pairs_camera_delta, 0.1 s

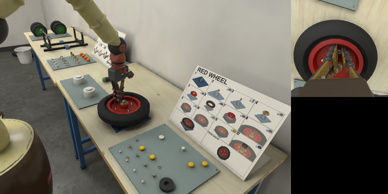R -132 12 1032, -3 85 52, 63 -39 67, 12. Base. Camera 612, 3 -86 -52

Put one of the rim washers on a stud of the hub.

position x=+0 y=-1 z=-1 rotation rx=-0.1 ry=+0.0 rz=-0.1 grip=-3 | base forward=+0 left=+0 turn_left=+0.0
